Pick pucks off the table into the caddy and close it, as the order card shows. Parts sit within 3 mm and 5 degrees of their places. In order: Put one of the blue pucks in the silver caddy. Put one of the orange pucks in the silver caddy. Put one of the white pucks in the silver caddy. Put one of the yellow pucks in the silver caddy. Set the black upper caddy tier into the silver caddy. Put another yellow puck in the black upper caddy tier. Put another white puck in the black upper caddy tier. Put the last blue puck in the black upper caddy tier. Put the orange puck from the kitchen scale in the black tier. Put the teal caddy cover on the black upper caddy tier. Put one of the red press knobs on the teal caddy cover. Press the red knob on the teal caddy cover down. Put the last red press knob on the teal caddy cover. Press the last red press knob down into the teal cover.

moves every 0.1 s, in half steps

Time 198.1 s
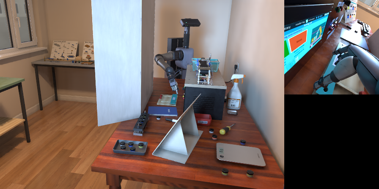C519 R575659730542590492478502402060t513489603i513589604m505536562r492534555e541605830

R499540436
hold
hold
hold
hold
hold
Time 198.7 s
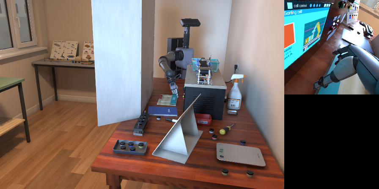C519 R575663724541591491480500402060t513489603i513589604m505536562r492534555e551609824

hold
hold
R499496504
hold
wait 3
R501514504
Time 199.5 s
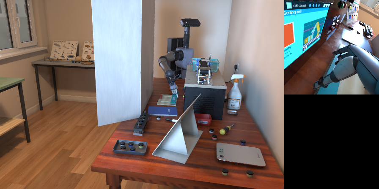C519 R575663724541591491480500402060t513489603i513589604m505536562r492534555e551609824

R501528506
R491534512
R481526518
R469516525
R461506532
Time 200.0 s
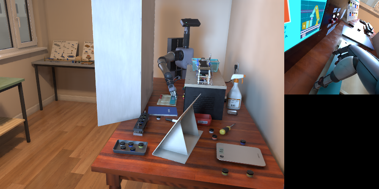C519 R572668727541591491480500402060t513489603i513589604m505536562r492534555e548610825

R456500535
R454498534
R454498534
R456498535
R459498533
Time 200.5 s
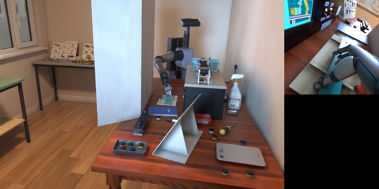C519 R563668733541591491480500402060t513489603i513589604m505536562r492534555e540609831

R464498530
R474498522
hold
hold
hold
hold
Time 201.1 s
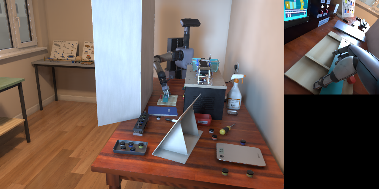C519 R559668736541591491480500402060t513489603i513589604m505536562r492534555e536609835

R504484501t500513501i500492501
R506474499500502500500t500516501i500489501
R508470502498516500500t500514501i500488501
R505474503498530500500t500502500i500498500
R505478505497542497500t500506500i500492500m500500499r500500499
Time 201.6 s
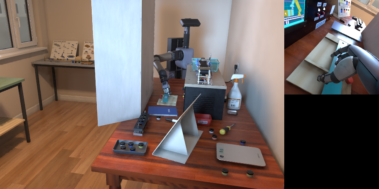C519 R560665736541591487471500404040t513504605i513577605m505536562r492534555e535608836

R503480505495548497500t500504500i500497500m500501500r500500501
R503482505495552497500i500495500r500500501
R499482504493554496500t500502500i500497500r499500500
R499482504493554496500t500507500i500491500m500500498r500500498
R498482501493554496500t500501500i500498500m500499500r500500499
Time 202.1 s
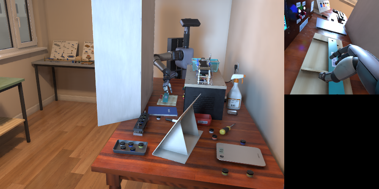C519 R559662736536589471441498419028t513511605i513567605m505537561r491534555e533606838

R498482501495554497500t500499500i500501500
R498484501495554497500m500500501r500500501
R495484503495552497500e512502484
R493486502495552497500e515502483
R493488502494552499500e520502478
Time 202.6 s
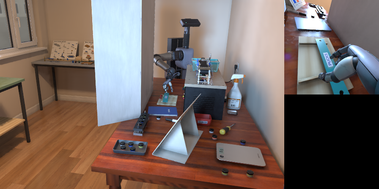C519 R558659736525587458417497445031t513509605i513569605m505537562r491534555e535606836

R491488502494554499500e524500477
R491490502494554499500
R491490502495552497500
R491492502495552497500
R489492501495552497500
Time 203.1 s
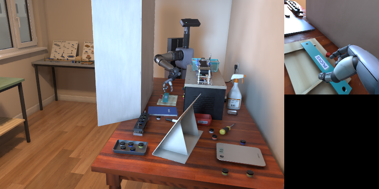C519 R555657736510585448403498477031t513509605i513569605m505537562r491534555e540606831

R491494502495552497500
R489496501497552497500
R490496500496554499500
R490496500496550499500
R494496501496538499500
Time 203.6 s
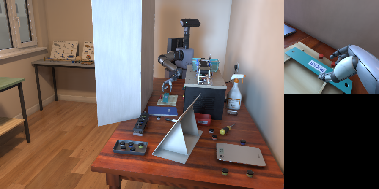C519 R553657735493583445401499512031t513509605i513569605m505537562r491534555e549606825

hold
hold
R500498502
hold
hold
R498512481504498499500
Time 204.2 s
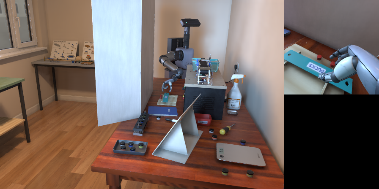C519 R552657735490583445402500518031t513509605i513569605m505537562r491534555e552606823

R497526464509498498500
R496542458511496499500
R497550464511496499500
R498548477
R497540487
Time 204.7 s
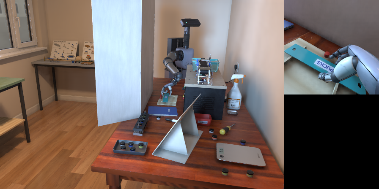C519 R551665729492587450401500516031t513509605i513569605m505537562r491534555e562610819

R498526493
hold
hold
hold
hold
Rt500505500i500496500
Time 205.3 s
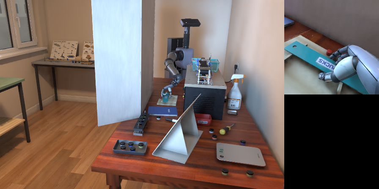C519 R551668728492587451401500516031t513509605i513569605m505537562r491534555e564612818

Ri500495500
Rt500505500i500495500
Rt500504500i500495500
Rt500504500i500495500
Rt500506499i500494499
Rt501519495i502481495m500500498r500500498
Rt503531490i504470489m500500497
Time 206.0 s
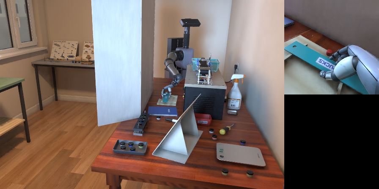C519 R551668728492587451401500516022t513515605i513563605m505537562r491534555e564612818

R501492502t503534488i504467487r500500497
R504472509500496500500t504535487i504466486m500500497
R505446520500490500500r500500498
R509434548500480500500m500500497r500500498
R513432573500470500500t506534487r500500498
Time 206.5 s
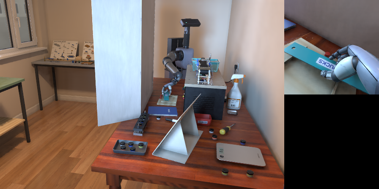C519 R552662730494587450401500512020t512516604i513562605m505537557r492534551e558608820

R519440599500462500500
R525444615500458500500m500500498r500501498
R529448625500454500500
R530452629500454500500
R529454631500454500500m500501498r500501498
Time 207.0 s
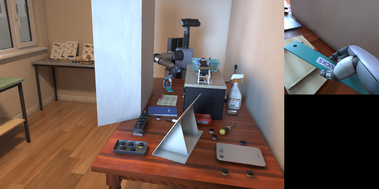C519 R556652750507587450401500485020t514516604i513562605m505537555r491535549e534604837

R529456631500454500500
R529456631500452500500e428530616
R529456631502452500500e440528617
R527458622502456500500
R524462611502460500500
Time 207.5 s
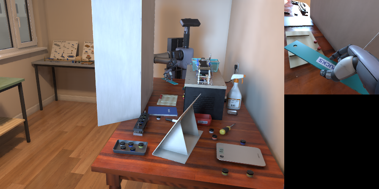C519 R562644775522587455410500456021t514516604i513562605m505538553r491536547e520610859

R519472583500470500500
R512482550500480500500
hold
hold
hold
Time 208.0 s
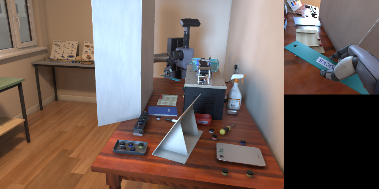C519 R564640786528586458417500444021t514516604i513562605m505538553r491536547e517613869

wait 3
R502500500
R502500499t502534487r500501500
hold
hold
R502500500
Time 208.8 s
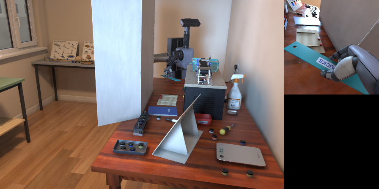C519 R564640786528587459417500444021t512516604i513562605m505538553r491537547e517612869

hold
hold
B499500500
B493500497
B484501493
B473501489
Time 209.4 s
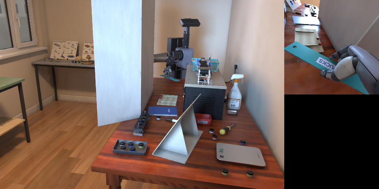C519 R562641788528587459417500444021t512517604i513562605m505538553r491537547e515612873

B463502486
B454502482
B446503478
B440504475
B435504474
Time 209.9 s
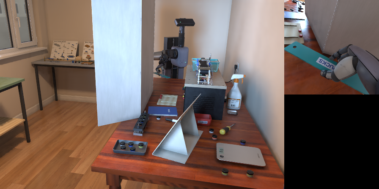C519 R543641815525587457413500450021t512517604i513562605m505538553r491537547e503612902

B432504473
B430505472
B429505471
B430504471
B433504473
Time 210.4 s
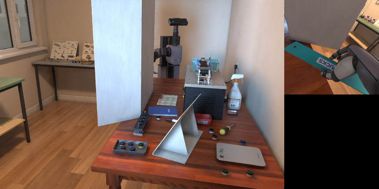C519 R520640857520587454409500459021t512517604i513562605m505538553r491537547e489612948

B438504475
B444504477
B452503480
B460502484
B469501488
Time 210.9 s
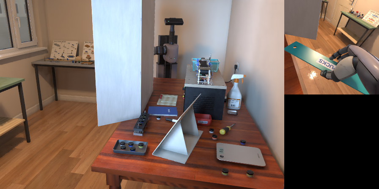C519 R505640891517586452406500467021t512517604i513562605m505538553r491537547e481612983

B479501492
B490500496
B498496498
B503486496
B505473493
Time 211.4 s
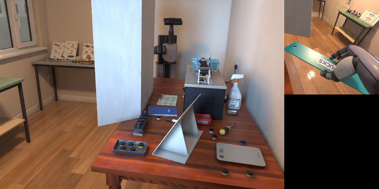C519 R501640897515587452405499469021t512517604i513562605m505538553r491537547e477612990

B506460491
B508449489
B509441487
B510437485
B510436485
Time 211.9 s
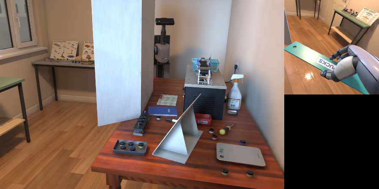C519 R469641892514587452404500473021t512517604i513562605m505538553r491537547e451612986

B510437485
B509441486
B508448488
B506458490
B505469493
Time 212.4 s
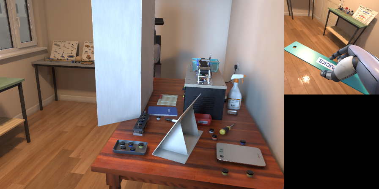C519 R436641888511587451403500477021t512517604i513562605m505538553r491537547e422612983

B503482496
hold
B502496502
B506491505
B510483507
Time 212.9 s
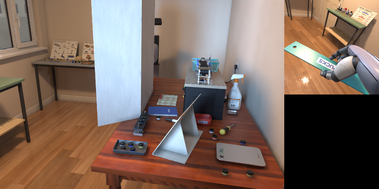C519 R431640887511586451403499477021t512517604i513562605m505538553r491537547e416612981

B513477509
B516471511
B520466513
B523461515
B526457517
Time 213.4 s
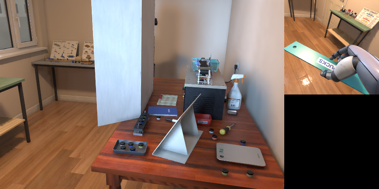C519 R420640872513587452404500473021t512517604i513562605m505538553r491537547e402612966

B528452519
B530448521
B532445522
Rt505534487 B535442523
B536439524
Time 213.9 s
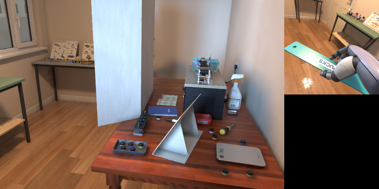C519 R404640845517587453406500466021t512516604i513562605m505538553r491537547e379612938

B537437525
B538436526
B539436526
B539436526
B539436526
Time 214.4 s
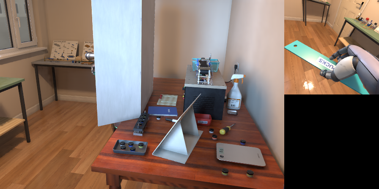C519 R387640811521587455410500457021t514516604i513562605m505538553r491537547e354612901

B538436525
B537437525
B536439524
B534442523
B532446522
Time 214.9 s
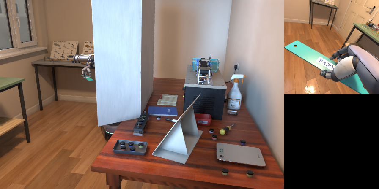C519 R374641777525587457414500449021t514516604i513562605m505538553r491537547e332612863

Rt502534487 B530449521
B528453519
B525457517
B522462515
B519467513
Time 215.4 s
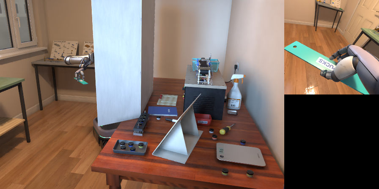C519 R366641751528587459417500444021t513516604i513562605m505538553r491537547e319612834

B516472511
B513478509
B510484506
B506490504
hold
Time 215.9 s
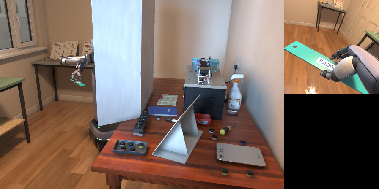C519 R364641739529587460419500441021t513516604i513562605m505538553r491537547e314612821

B502497501
B504494502
B507488505
B510483507
B513479509
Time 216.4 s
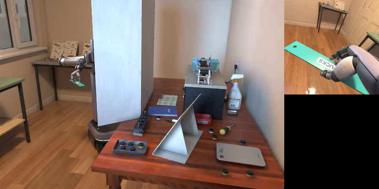C519 R362640734530587460420500440021t513516604i513562605m505538553r491537547e312612815

B516474511
B519470513
B522465515
B525462516
B527458518
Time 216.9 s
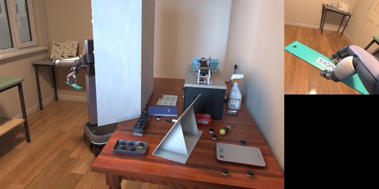C519 R360640715532587461423500436021t513516604i513562605m505538553r491537547e305612794

B530454519
B532450521
B534448522
B535446524
B537443525
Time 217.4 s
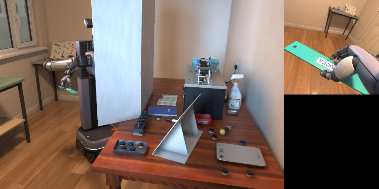C519 R358640684535587464428500431021t513516604i513562605m505538553r491537547e297612759

B538440526
B540438526
B541437526
B542437527
B542436528
